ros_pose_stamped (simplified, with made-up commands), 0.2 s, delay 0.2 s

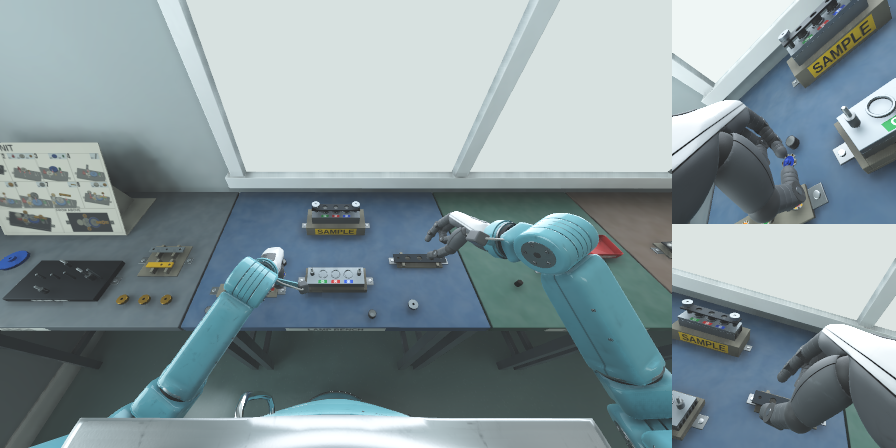R 428 -219 189, 7 45 -89, 99 -16 0, 18, tips 15 23 124, 15 70 125, 6 43 75. L 422 150 60, 6 2 -100, -99 -15 -6, 6, tips 18 -32 106, 18 -61 108, 6 -44 65. Base. Head 0 48. Camera 118 0 606, 67 0 -74, 0 -100 0
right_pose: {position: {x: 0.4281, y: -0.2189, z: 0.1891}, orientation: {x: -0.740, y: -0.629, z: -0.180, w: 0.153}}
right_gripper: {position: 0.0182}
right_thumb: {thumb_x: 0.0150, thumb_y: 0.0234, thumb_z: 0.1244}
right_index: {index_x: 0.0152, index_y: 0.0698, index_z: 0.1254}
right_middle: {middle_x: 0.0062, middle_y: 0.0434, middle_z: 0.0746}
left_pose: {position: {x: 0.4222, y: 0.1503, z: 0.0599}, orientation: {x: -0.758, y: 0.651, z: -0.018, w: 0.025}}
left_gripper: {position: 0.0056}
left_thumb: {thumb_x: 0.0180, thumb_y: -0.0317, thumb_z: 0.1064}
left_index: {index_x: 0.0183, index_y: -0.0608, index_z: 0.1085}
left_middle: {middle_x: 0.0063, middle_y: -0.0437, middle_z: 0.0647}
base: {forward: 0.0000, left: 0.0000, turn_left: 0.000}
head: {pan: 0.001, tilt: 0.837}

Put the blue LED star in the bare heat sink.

right_pose: {position: {x: 0.4280, y: -0.2189, z: 0.1891}, orientation: {x: -0.740, y: -0.629, z: -0.180, w: 0.153}}
right_thumb: {thumb_x: 0.0147, thumb_y: 0.0232, thumb_z: 0.1246}
right_index: {index_x: 0.0149, index_y: 0.0701, index_z: 0.1254}
right_middle: {middle_x: 0.0061, middle_y: 0.0434, middle_z: 0.0747}
left_pose: {position: {x: 0.4315, y: 0.0511, z: 0.0729}, orientation: {x: -0.756, y: 0.654, z: -0.021, w: 0.022}}
left_gripper: {position: 0.0000}
left_thumb: {thumb_x: 0.0176, thumb_y: -0.0343, thumb_z: 0.1048}
left_index: {index_x: 0.0192, index_y: -0.0558, index_z: 0.1057}
left_middle: {middle_x: 0.0063, middle_y: -0.0437, middle_z: 0.0645}
